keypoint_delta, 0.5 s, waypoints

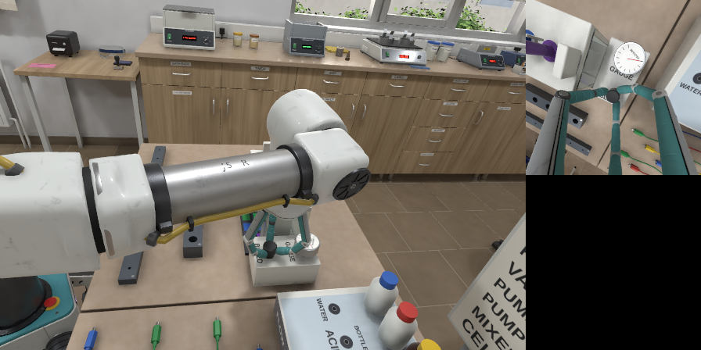R 58 443 415, -3 98 22, 2 22 -98, 22, tips 0 -18 199, 17 4 198, -11 13 199. Base. Camera 526, 6 55 83, 100 -10 0

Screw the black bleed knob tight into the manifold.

R500500500515501494485497508t500526490i463494486m523468484 B500500500
